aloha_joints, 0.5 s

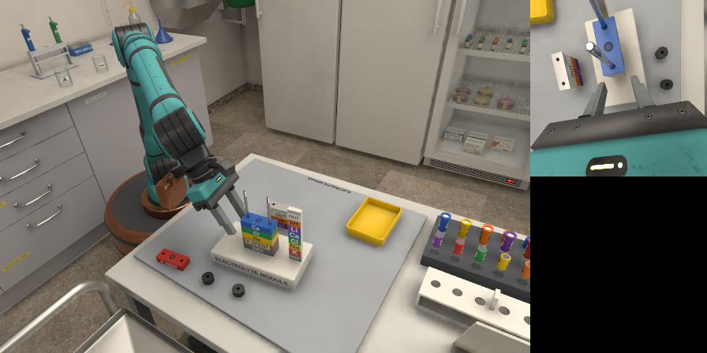R joints 7 16 82 20 61 134, 903 -30 101, 39 26 -88, 55 -84 0, 44. Camera 1478 -254 649, -72 38 -58, 50 86 -7
[0.115, 0.280, 1.438, 0.350, 1.063, 2.333, 0.40]

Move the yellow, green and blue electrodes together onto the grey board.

[0.089, 0.324, 1.387, 0.340, 1.060, 2.363, 0.40]
